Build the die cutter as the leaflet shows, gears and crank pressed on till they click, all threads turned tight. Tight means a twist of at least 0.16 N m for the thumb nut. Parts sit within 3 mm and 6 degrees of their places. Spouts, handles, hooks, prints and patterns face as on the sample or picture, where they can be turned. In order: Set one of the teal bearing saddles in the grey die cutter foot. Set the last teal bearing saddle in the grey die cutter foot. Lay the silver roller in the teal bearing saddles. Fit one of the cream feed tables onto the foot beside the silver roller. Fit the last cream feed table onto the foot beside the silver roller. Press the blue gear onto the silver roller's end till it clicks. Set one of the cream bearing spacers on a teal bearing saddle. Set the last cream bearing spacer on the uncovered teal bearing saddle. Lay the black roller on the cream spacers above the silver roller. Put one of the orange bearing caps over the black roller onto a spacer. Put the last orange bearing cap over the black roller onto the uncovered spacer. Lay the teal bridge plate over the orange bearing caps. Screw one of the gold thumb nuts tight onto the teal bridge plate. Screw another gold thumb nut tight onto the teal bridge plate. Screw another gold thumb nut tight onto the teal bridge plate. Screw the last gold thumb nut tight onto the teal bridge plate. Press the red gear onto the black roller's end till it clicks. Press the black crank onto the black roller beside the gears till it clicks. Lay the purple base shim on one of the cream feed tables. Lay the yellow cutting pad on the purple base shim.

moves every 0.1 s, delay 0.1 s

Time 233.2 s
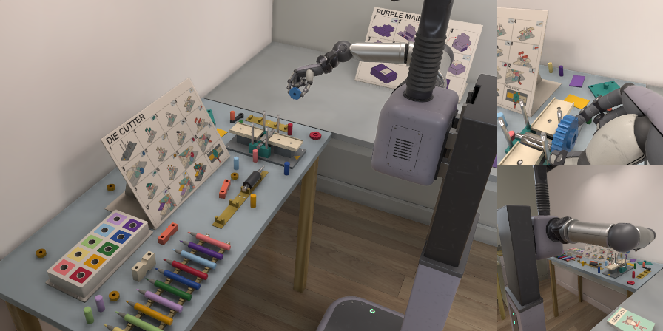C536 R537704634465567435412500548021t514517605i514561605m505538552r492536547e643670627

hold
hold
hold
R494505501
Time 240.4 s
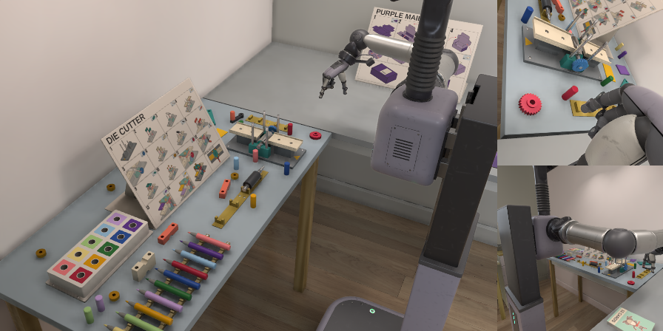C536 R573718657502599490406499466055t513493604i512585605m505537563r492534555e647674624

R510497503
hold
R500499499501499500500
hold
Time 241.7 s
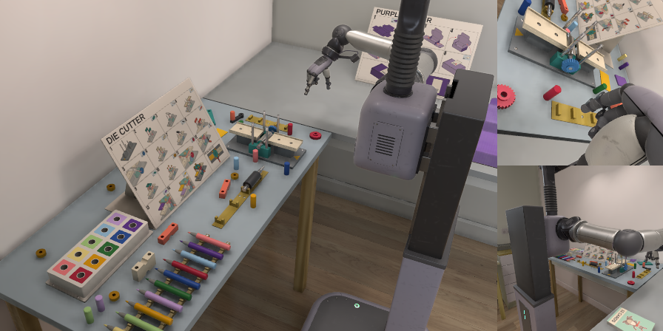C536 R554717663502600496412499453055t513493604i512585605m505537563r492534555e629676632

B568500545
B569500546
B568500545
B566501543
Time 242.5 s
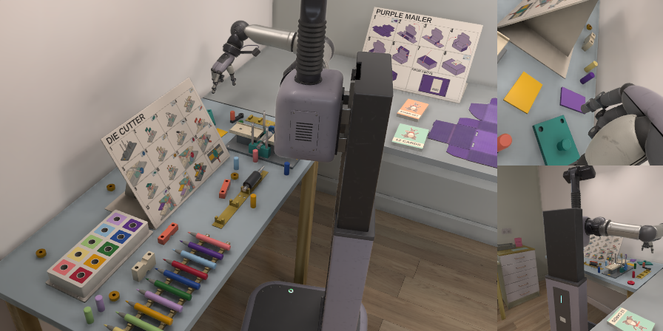C536 R473718667503600496425500433055t513493604i512585605m505537563r492534555e554676655

B520500513
hold
hold
hold
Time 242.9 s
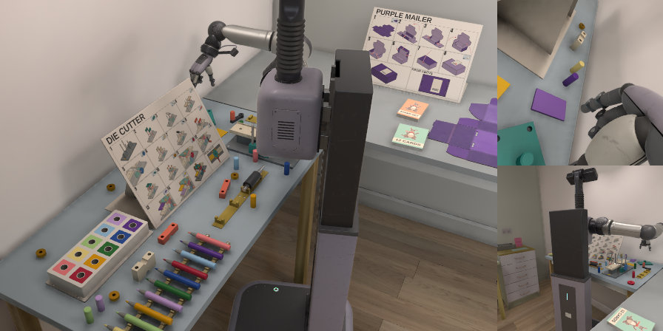C536 R458718666503600496428500430055t513493604i512585605m505537563r492534555e540677657

hold
hold
hold
hold
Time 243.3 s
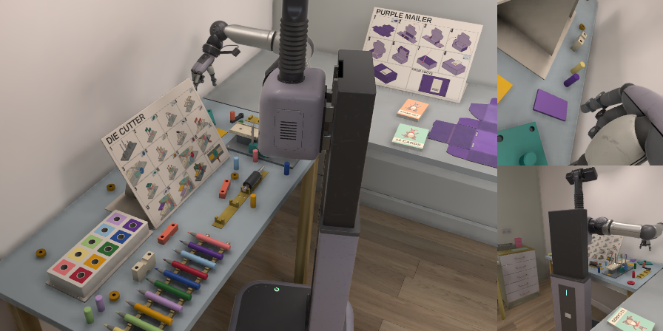C536 R460717666503600496428500430055t513493604i512585605m505537563r492534555e541677657

hold
R496502496500497502500
R490504491500494504500
R482508484500490507500
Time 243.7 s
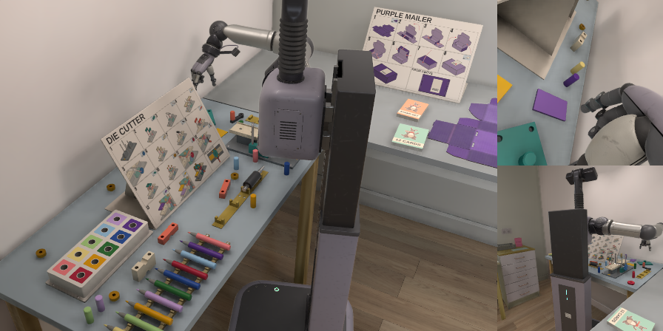C536 R459717666503600496428500430055t513493604i512585605m505537563r492534555e540676657

R475511478500487510500
R469514470500485511500
R466516464500484512500
R465515458500484511500
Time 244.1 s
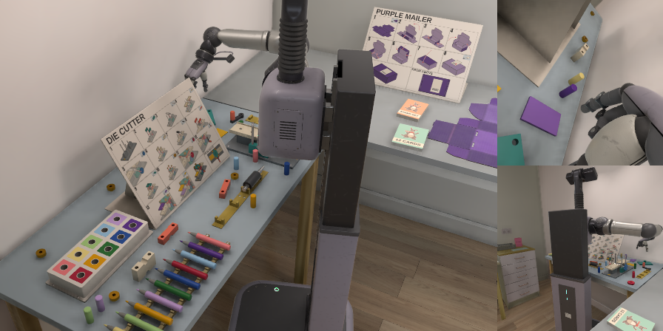C536 R452721660493600496439493421055t513493604i512585605m505537563r492534555e536674658

R465514455499486510500
R465512453499488509500
R466511452499490508500
R466508450500492506500
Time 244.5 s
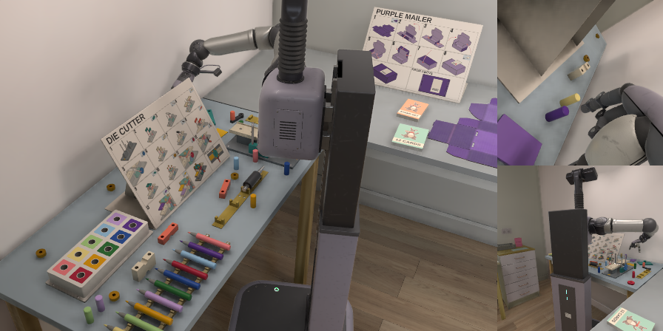C536 R441725647484598494453487413055t513493604i512585605m505537563r492534555e525666659

R467506450501494505500
R467504449501496504500
R468502449501498503500
R467500448501499502500
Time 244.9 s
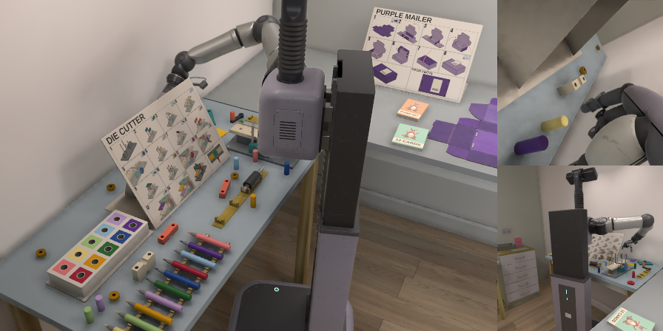C536 R430728631478597492462484409055t513493604i512585605m505537563r492534555e512660657

R467498448502500502500
R467496448502502501500
R468494449503503500500
R469492452503504499500
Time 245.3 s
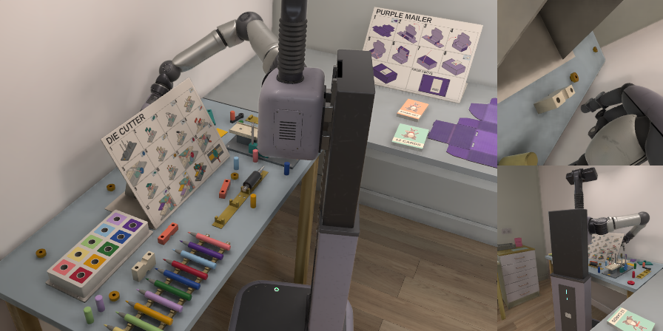C536 R417729612476597494463485408055t513493604i512585605m505537563r492534555e498656652

R472491456503505499500
R477491465502504499500
R484493475502503499500
R491495486
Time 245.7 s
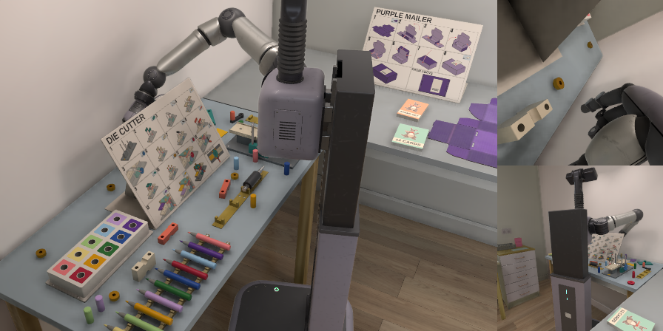C536 R407726597477597498459489410055t513493604i512585605m505537563r492534555e485650644

hold
hold
hold
R502503498499502497500
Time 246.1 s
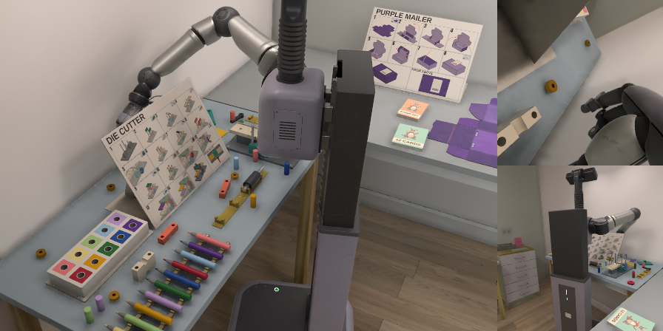C536 R405725594478597500457490410055t513493604i512585605m505537563r492534555e482648641

R503507496499504494500
R505513494498507489500
R506516492498508485500
R506520492497509483500
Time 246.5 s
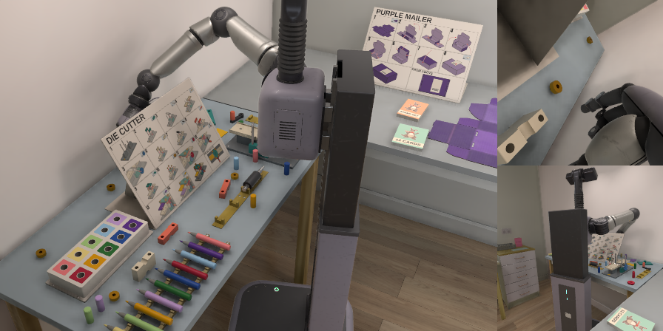C536 R406727593483599499454491412055t513493604i512585605m505537563r492534555e480648639

R506521492497508483500
R505523494497507486500
R505523495498505490500
R503522497498503494500
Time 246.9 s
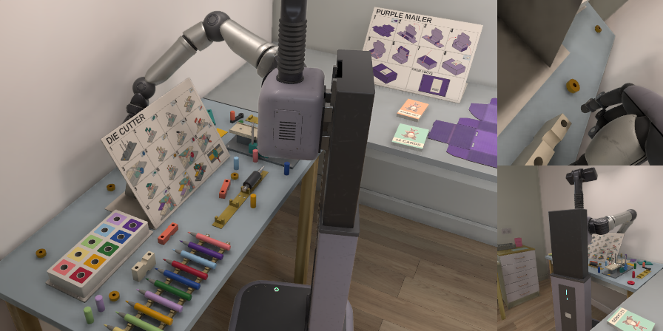C536 R408735591504600496444499417055t513493604i512585605m505537563r492534555e475649635

R502519498
hold
R501505499
hold
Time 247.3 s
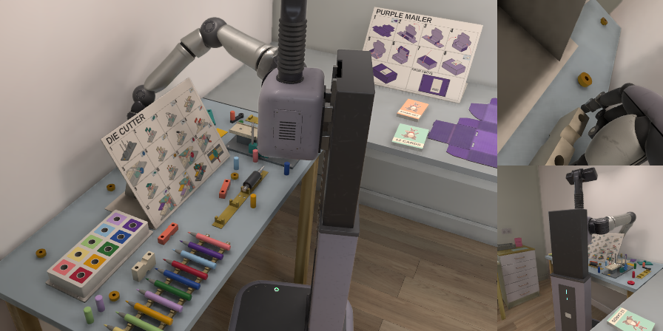C536 R409741590507600495442500418055t513493604i512585605m505537563r492534555e473654634

Rt500506501i500495501
Rt500508501i500493501
hold
Rt500505500i500496500
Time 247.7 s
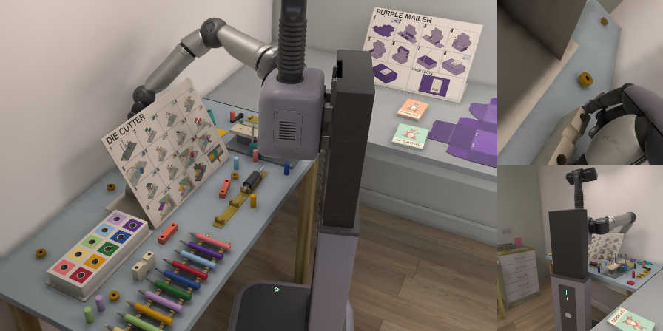C536 R409742590507600495442500418048t513498605i512580606m505537563r492534555e473654634

Rt500505501i500495501m500500499
Rt500513501i501487501m500500497r500500497
Rt500519501i501480501
Ri501481501m500500497
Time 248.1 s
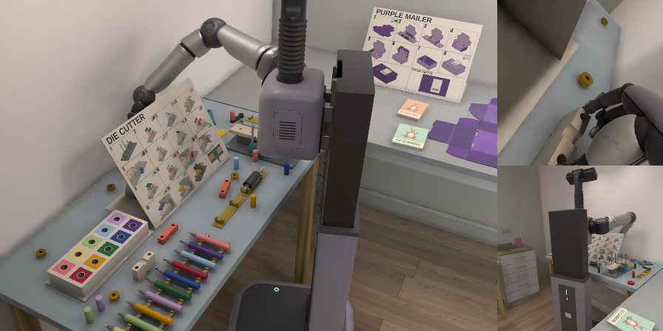C536 R409742590507600495442500418046t513500605i513579606m505537561r492534554e473654634

Rt501520500i501481500m500500497r500500498
Rr500500498
Rm500500497r500500498
hold
Rm500500498r500500498
R500495499501500501500m500500498
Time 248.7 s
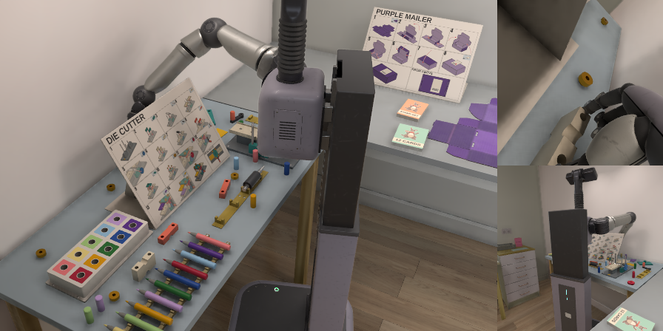C536 R409742590507600495442500418045t512500605i513578606m505537556r492534551e473654634

R500488500501499503500
R500478504502497507500m500501498r500501498
R501470510503495512500
R505465520503493516500
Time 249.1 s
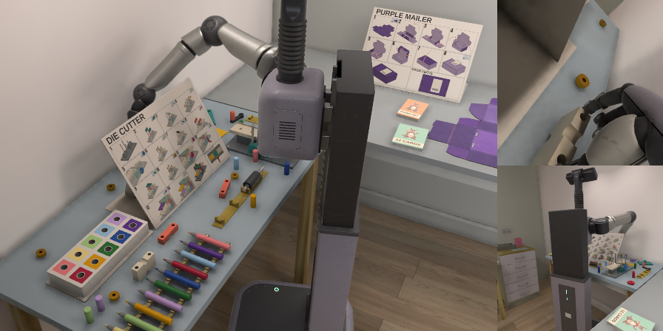C536 R409740591506600495443499418045t513500605i513578606m505537554r492534549e474652635

R511464530503492518500
R517468540502491517500t502519500r500501499
R522474547501492514500
R525480551500493510500
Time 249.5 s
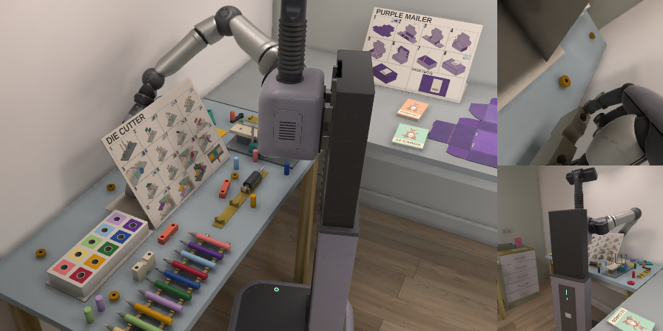C536 R411727600485599498451491413045t513500605i513578606m505538553r492535547e486648644

R527485552499495507500
R529488552499496504500
R530490552499497502500
R532491551500497500500
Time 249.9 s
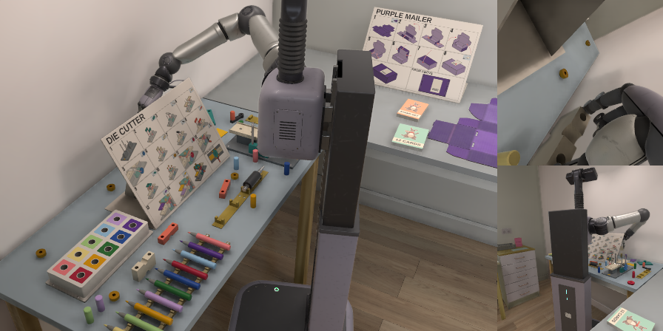C536 R419722617475597496459486410045t514500605i513578606m505538553r492536547e503652654

R533491550500497498500
R534490548501498496500
R535488547501498495500
R537486545501498494500
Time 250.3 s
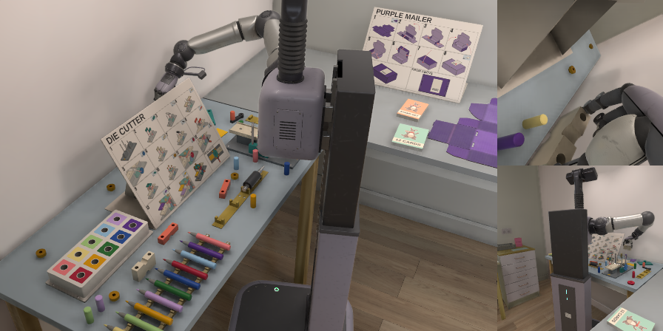C536 R428719632476597495461486409045t514500605i513578606m505538553r492536547e517658658

R540484543502498492500t500519500
R542481538502497491500
R544477532503497489500
R545475523503496489500
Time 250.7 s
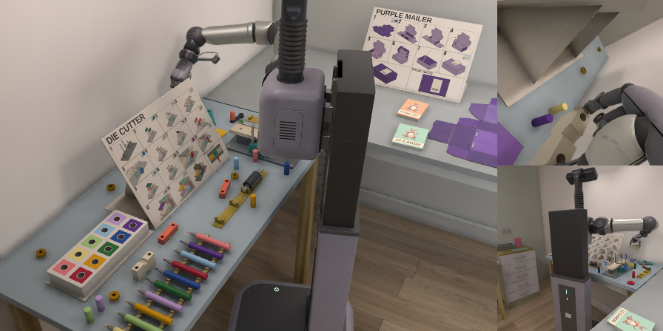C536 R441715648482598496463489408045t514500605i513578606m505538553r492536547e527666659

R544473513504496488500e517520497
R538476504503495490500
R529480498503496492500
R518487496502497494500
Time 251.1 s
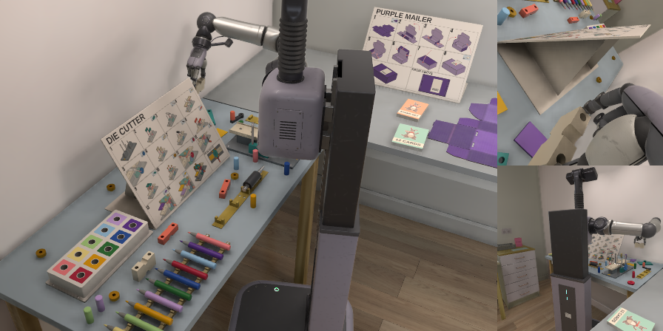C536 R457706656495600499467497406045t514500605i513578606m505538553r492536547e534675658

R509492497
hold
hold
hold
